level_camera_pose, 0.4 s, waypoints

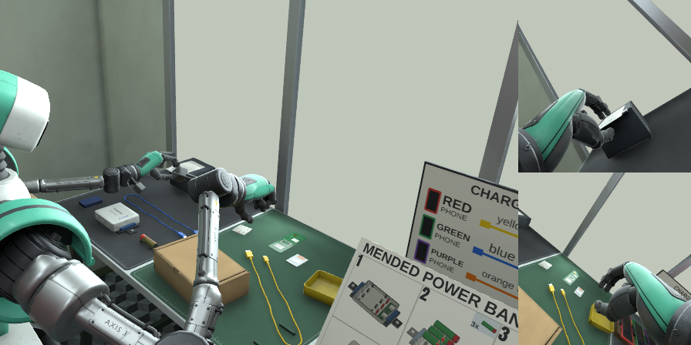R 17 520 964, 23 91 35, 52 -42 75, 24, tips 15 27 124, 24 66 125, 6 66 126, -10 40 66, -21 39 60. L -255 670 1505, 57 57 60, -39 82 -41, 24, tips 15 -28 124, 23 -66 126, 6 -66 125, -10 -40 66, -21 -39 60. Base. Camera 751, 2 40 92, 100 -5 0
R504630491523591535552458575024t500500500i500500500m500500500r500500500l500500500 L436668626557557560461582459024t500500500i500500500m500500500r500500500l500500500 B500500500

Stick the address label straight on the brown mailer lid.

Ri500501500r499500500 L436668626557557560461582459022t500498500i500503500m500502500r500499499
